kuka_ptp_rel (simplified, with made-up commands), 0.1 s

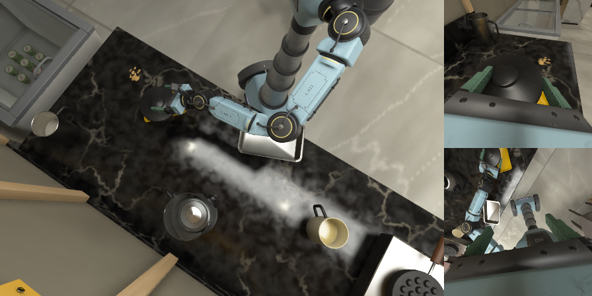R joints 148 -14 -111 38 -28 115 -125, 350 68 702, 0 0 -100, 0 -100 0, 110. L joints 55 44 -78 87 21 -21 -145, 620 177 185, 78 -40 -47, -55 -80 -23, 102. Torso joints 488. Camera 467 641 1199, -4 -21 -98, -98 21 -1

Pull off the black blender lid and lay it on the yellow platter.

L: PTP_REL {A1 0.16, A2 -3.21, A3 -2.32, A4 -4.48, A5 0.13, A6 3.55, A7 -1.01}
L: GRIP(92.0)
